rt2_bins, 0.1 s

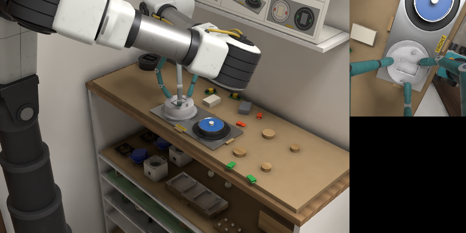R 472 -68 931, 0 0 -100, -99 16 0, 55, tips 0 -37 198, 28 16 198, -28 16 198. Base. Camera -375 -1000 1688, 56 63 -55, 74 -67 -2

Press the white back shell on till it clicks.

0 128 128 127 128 128 128 164 128 121 128 137 134 130 119 134 130 128 128 128
